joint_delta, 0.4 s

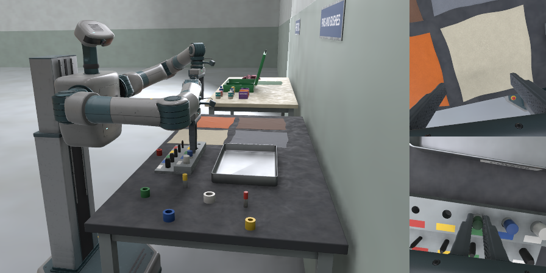R joints 90 16 -84 113 92 -95 97, 483 15 56, 0 0 -100, 0 -100 0, 19. L joints 111 77 -84 122 109 -110 44, 422 435 190, 0 0 -100, -9 -100 0, 128. Torso joints 563. Base. Camera 799 -1440 534, -17 95 -28, 98 18 -1

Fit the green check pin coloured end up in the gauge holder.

R498500499499497501499481 L500500500499500500499500 B500500500
